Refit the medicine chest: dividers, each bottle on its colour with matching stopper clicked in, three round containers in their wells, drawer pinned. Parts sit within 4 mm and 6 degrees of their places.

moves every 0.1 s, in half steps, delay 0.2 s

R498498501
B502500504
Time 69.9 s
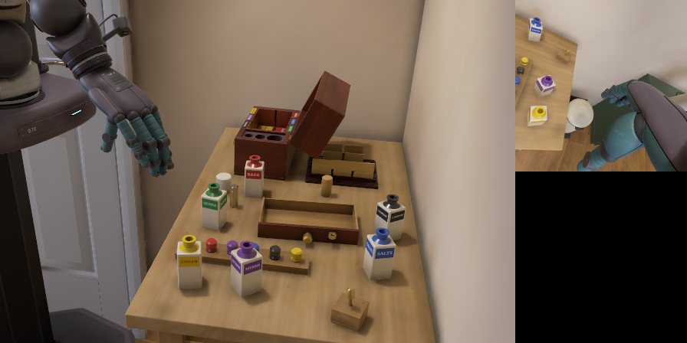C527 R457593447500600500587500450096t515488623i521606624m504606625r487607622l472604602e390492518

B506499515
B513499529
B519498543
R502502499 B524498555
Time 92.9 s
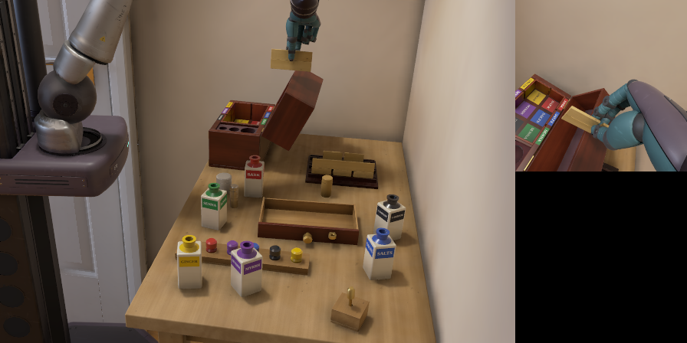C527 R520593601491600504518498598000t515538624i524551625m505552626r490542556l478542551e442521537

R406574527
R427594520
R449606513500502500500
R468600506
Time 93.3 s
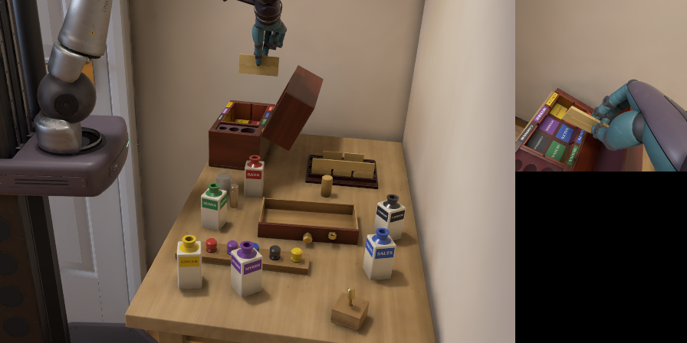C527 R501603607491599505518497598000t515538624i524551625m505552626r490542556l478542551e435517536

R481586500e532514513
R490570499
R493560500
R494546499
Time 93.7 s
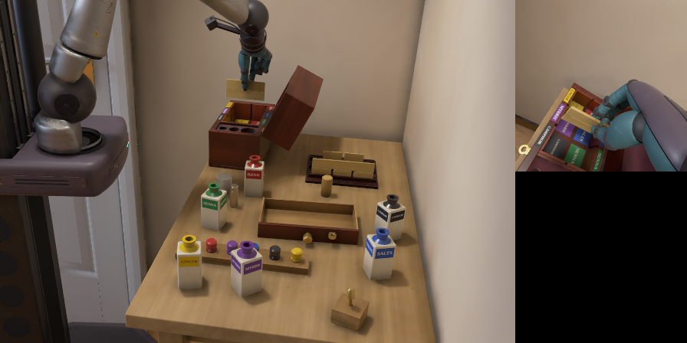C527 R496620608491599505519497598000t515538624i524551625m505552626r490542556l478542551e440520538

R496526498
hold
Rm500491495r500501500
hold
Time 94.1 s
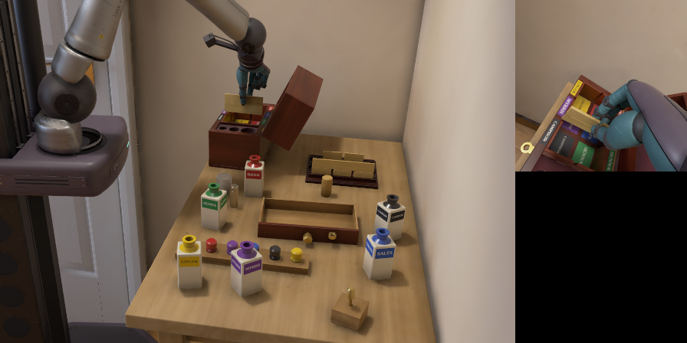C527 R496627609491599505519497598000t515538624i524551625m505552626r490542556l478542551e443521538

hold
R502502496502502499500
R504504495502506496500
hold
hold
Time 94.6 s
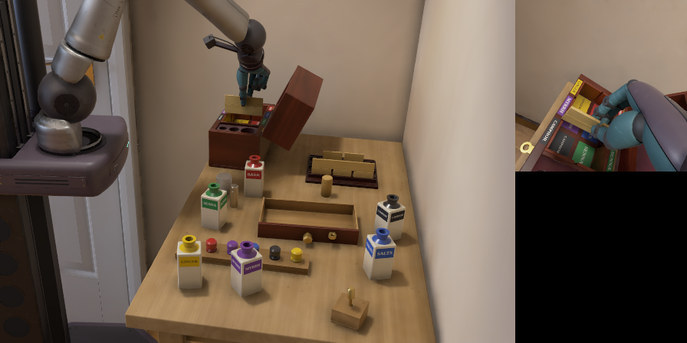C527 R496628608492599506521496598000t515538624i524551625m506552625r490543556l478542551e443521538

hold
hold
R497502499
R496504500
R496508500
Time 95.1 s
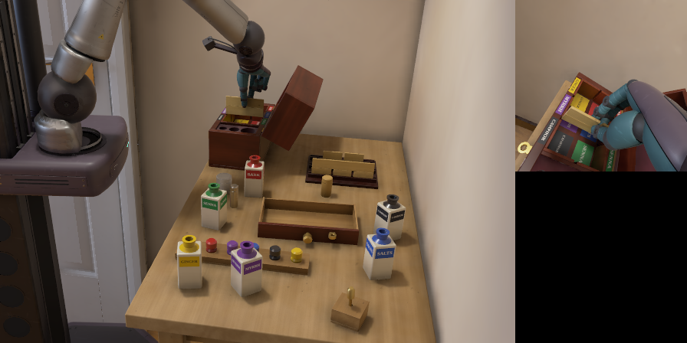C527 R496628608493600506522496597000t515538624i524551625m506552625r490543556l478542551e443521538

R497506499
R497504499
hold
hold
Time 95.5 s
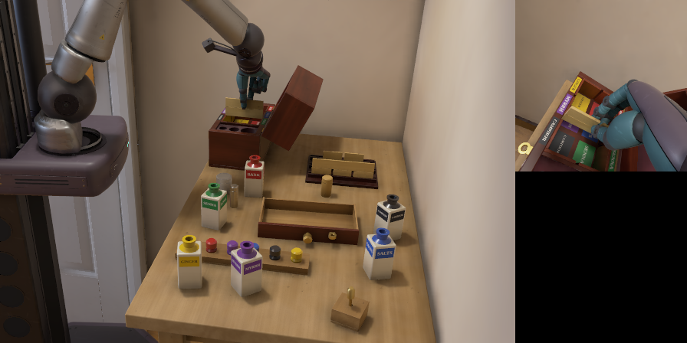C527 R496630608493600506522496597000t515538624i524551625m506552625r490543556l478542551e444522538

hold
R499502498
R499506498
R499510498
R498512497
R498512497
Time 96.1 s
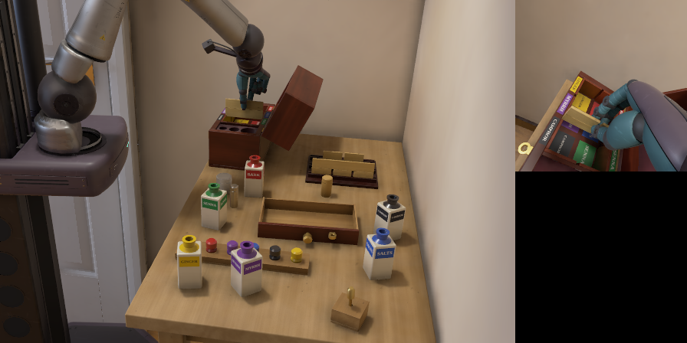C527 R496630609493600506522496597000t515538624i524551625m506552625r490543556l478542551e445522538

R499512498
R499512498
R499512498
R498512497
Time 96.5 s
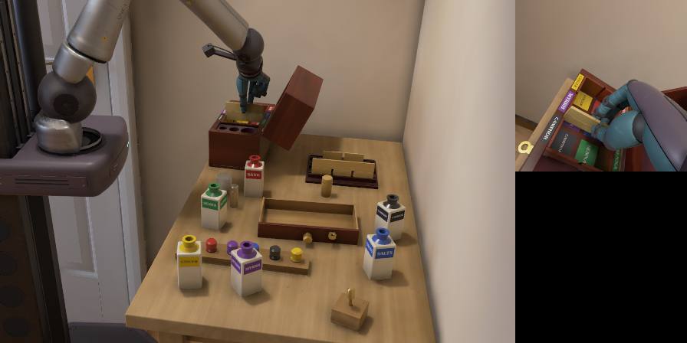C527 R496633609493600506522496597000t515538624i524551625m506552625r490543556l478542551e447523538

R498512497
R498512497
R497512499t502518494i497491496
R497510499
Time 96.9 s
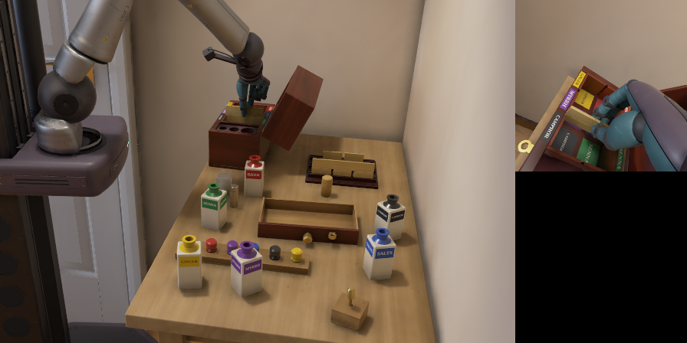C527 R496635608493600506522496597000t515538624i524551625m506552625r490543556l478542551e448524538

R497510499
R499512498
R499512498
R499512498
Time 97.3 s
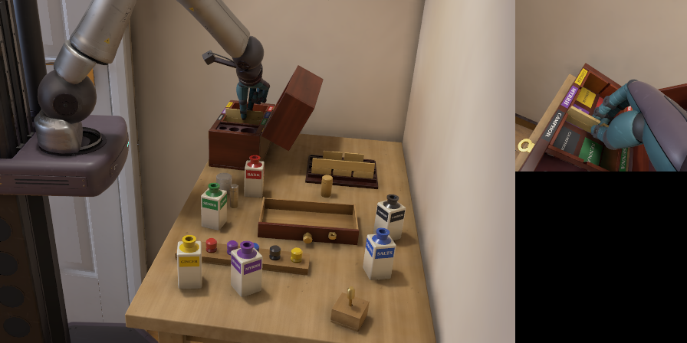C527 R496637608493600506522496597000t515538625i523551625m506552625r490543556l478542551e450525538

R497512499
R496512498
R496512498498498501500
R499510498
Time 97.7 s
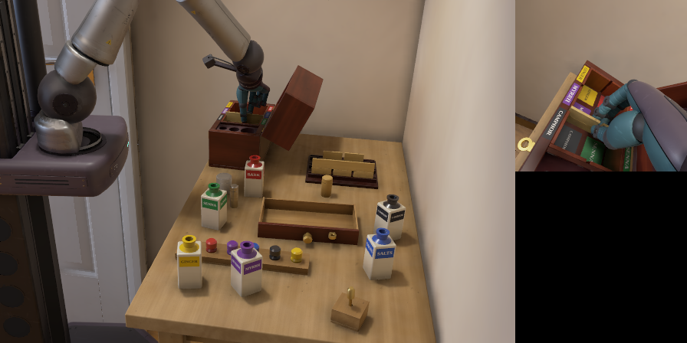C527 R496640608493600506522496597000t515538625i523551625m506552625r490543556l478542551e452526538

R499506498
hold
hold
Rt501511496i499495498m500494497
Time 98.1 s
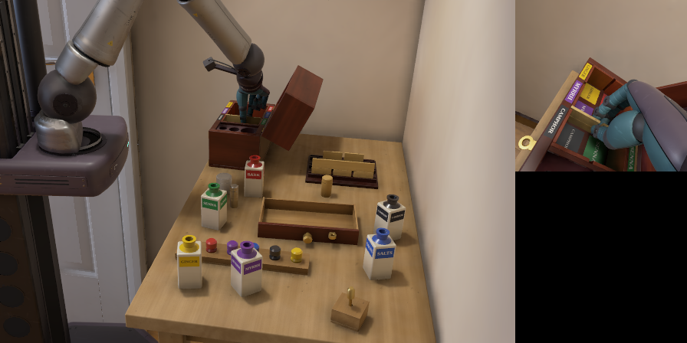C527 R496641608492600505521497598000t515538625i523552625m506552626r490543556l478542551e453527539

Rt500502500i500499500m500499500
Rt500498500i500502500m500502500
Rt500496500i500504500m500504500
Rt500494500i501509500m500508500r500499501l500499501
Rt500494499i500508500m500508500r500499502l501497503
Rt500498500i500505500m500505500r500498506l501497504
Rr500499504l501499505
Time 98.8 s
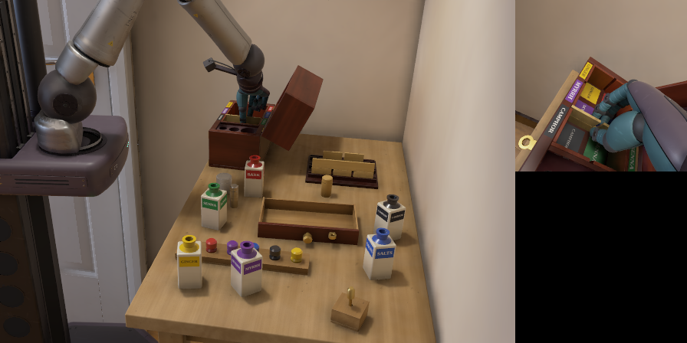C527 R496642608492600505521497598012t515532625i524559625m506559626r490542557l478541552e453527539

Rt500502500r500499507l500500504
hold
Rr500499503l500500502
Rr500500502l501500502
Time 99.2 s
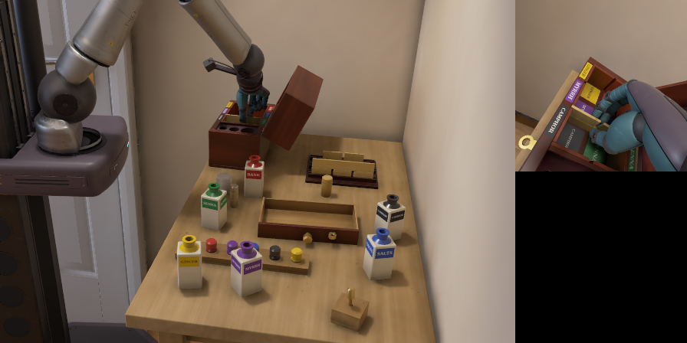C527 R496642608492600505521497598013t515533624i523561625m506561625r490540564l478539557e453527539

hold
Rm501500500
Rt500496500i500504500m501503500l500500501
R499482498t500492500i500508500m500508500
R499460498
R499436498m500505500
